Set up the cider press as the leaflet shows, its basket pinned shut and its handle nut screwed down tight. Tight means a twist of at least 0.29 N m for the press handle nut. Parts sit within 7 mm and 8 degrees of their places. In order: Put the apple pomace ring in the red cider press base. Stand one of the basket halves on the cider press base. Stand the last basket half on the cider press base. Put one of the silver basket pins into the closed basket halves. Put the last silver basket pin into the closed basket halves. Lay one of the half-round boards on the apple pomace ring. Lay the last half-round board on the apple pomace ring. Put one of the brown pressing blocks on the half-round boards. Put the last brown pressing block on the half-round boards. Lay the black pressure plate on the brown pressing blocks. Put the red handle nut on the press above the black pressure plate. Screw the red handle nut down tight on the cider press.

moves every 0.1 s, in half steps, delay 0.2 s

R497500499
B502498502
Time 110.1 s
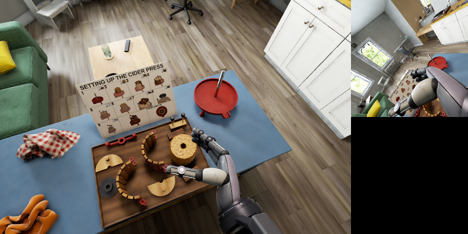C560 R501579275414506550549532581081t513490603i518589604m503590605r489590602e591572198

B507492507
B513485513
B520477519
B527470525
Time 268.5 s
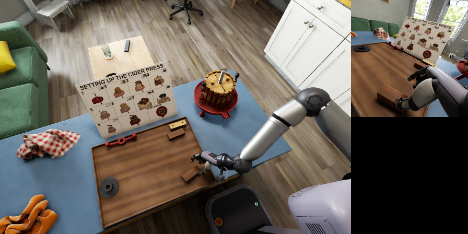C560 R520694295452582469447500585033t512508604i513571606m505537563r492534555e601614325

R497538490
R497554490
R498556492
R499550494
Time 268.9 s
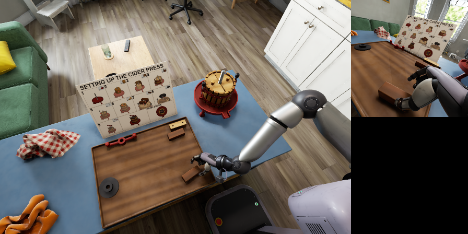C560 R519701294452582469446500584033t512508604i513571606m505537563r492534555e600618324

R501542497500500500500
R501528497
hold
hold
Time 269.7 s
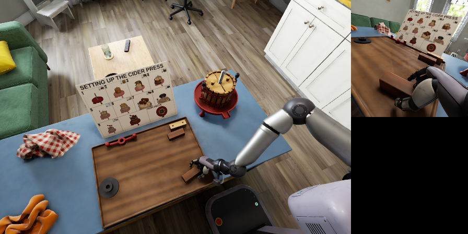C560 R519708293452582469446500584033t512508604i513571606m505537563r492534555e598625324

Ri500496500
Rt500504500i500495500
Rt500504500i500495500
Ri500494500
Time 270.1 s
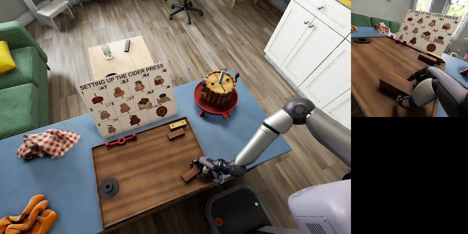C560 R519708293452582469446500584025t513514604i513566606m505537563r492534555e598625324

Rt500504500i500494500
Rt500504500i500494500
Rt500504500
Ri500494499
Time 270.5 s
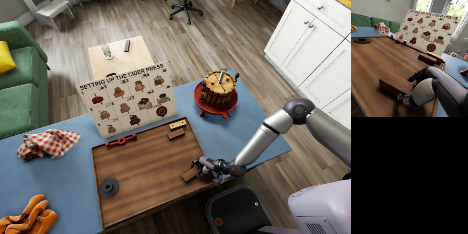C560 R519708293452582469446500584018t513518605i513560606m505537563r492534555e598625324

Rt501509498i501488497m500500498r500500498
Rt501516496i502482495m500500497
Rt501517495i502482494r500500497
Rt501519495i502481494m500500497
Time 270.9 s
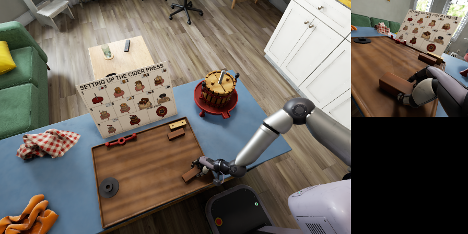C560 R519708293452582469446500584016t513519605i513558606m505537560r492534554e598625324

Rr500500498
Ri503482495m500500497r500500498
Rt501518495r500500498
hold
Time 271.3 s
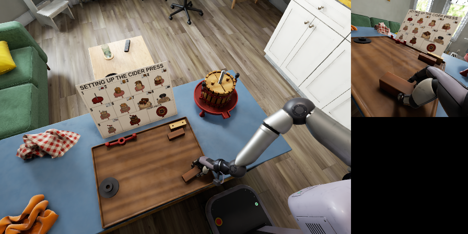C560 R519708293452582469446500584016t512519604i512558605m505537558r492534551e598625324

R500496500t501519495m500500498r500500498
R500484500
R500470500
R499456498t502518495m500500498r500501498
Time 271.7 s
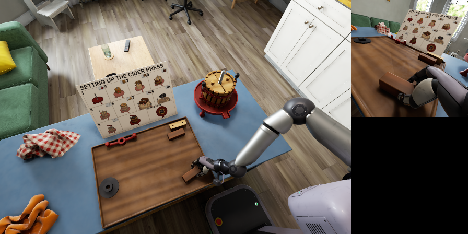C560 R519707293452582469446500584016t512519604i512558606m505537555r492534549e598625324

R499450498e509466504
R499452498
R502460499m500501499r500501499
R500474500
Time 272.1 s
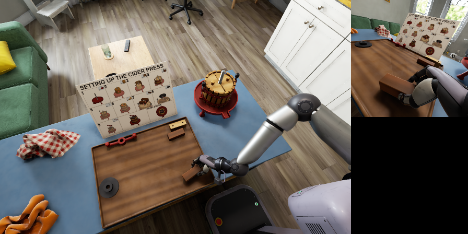C560 R519699293452582469446500584016t512519604i512558606m505537553r492535547e599619324

hold
hold
hold
R504484514
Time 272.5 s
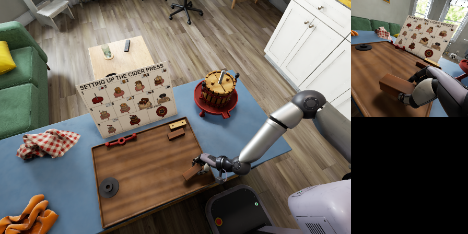C560 R519697293452582469446500584016t512519604i512558606m505538553r492536547e600617324

R506468534498502501500
R512446560
R516432579499504503500
R518420591499504503500
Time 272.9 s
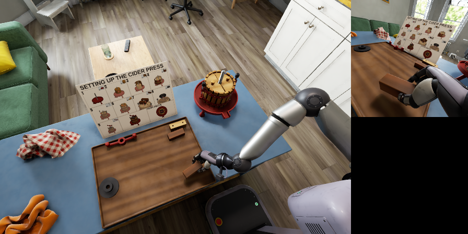C560 R520691300451582469446500584016t512519604i512558606m505538553r492536547e604613326

R517416597499506503500
R518414598
R518412598499506503500
R519412600499506503500
